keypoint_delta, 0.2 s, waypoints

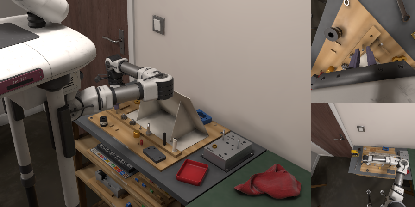R -184 946 1632, 0 100 0, -7 0 100, 19. Base. Camera 1018, 0 50 87, 100 0 0

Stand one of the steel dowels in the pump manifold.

R500512500500500500500500500 B500500500
